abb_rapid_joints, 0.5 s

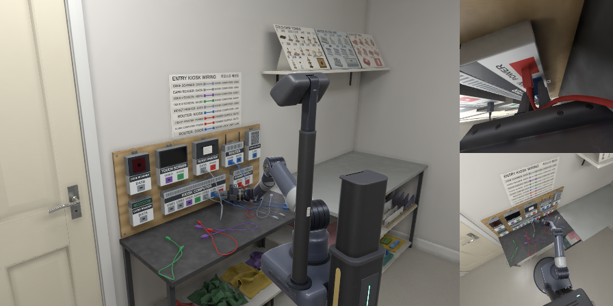R joints 11 80 51 103 76 -43, 751 77 87, 51 86 1, 1 0 -100, 11. Torso joints 442. Base. Camera -829 842 820, 85 -46 -27, -48 -88 0
MoveAbsJ [11.3,80.2,50.6,103.3,75.9,-43.1], vmax, fine, tool0;
g_MoveTo 10.7;
Set_torso [442.3];
Set_base [0.0,0.0,0.0];

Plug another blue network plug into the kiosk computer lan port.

MoveAbsJ [11.8,79.9,51.5,102.5,76.9,-43.4], vmax, fine, tool0;
g_MoveTo 21.7;
Set_base [-0.3,-0.1,0.0];
